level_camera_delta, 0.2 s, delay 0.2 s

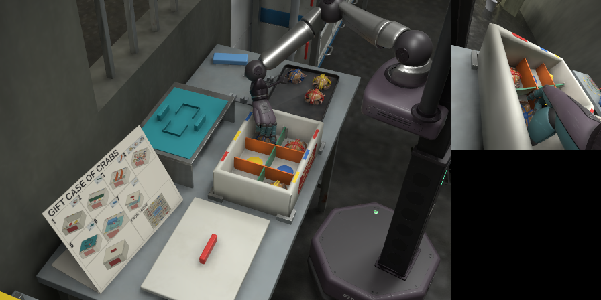R 147 1375 1535, -7 100 -3, 37 0 -93, 66, tips 15 -9 124, 15 100 126, 6 43 73, -10 40 64, -22 39 56. Base. Camera 1429, 0 69 73, 100 0 0

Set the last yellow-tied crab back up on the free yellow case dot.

R500403500500500500499t500501500i500502499m500500501r500500502l501500503
